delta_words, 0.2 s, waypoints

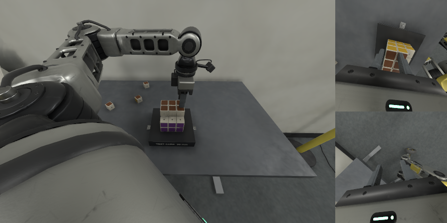R 441 237 -103, 0 100 0, -43 0 -90, 51. L 56 301 341, -1 100 0, -2 0 -100, 38. Base. Head 46 47. Camera 1249, 0 73 68, 100 0 0

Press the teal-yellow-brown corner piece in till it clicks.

R right 0 L right 0 open 7 B500500500
